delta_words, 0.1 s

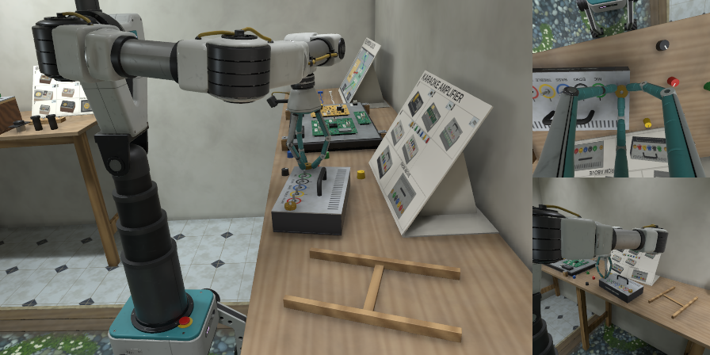R 73 400 1029, 0 100 0, 72 0 70, 20, tips 0 -16 198, 15 9 199, -14 8 199. Base. Camera 471, -3 38 92, 100 9 0

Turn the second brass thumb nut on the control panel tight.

R left 1 cw 24 close 16t500511496i483490493m517490493 B500500500
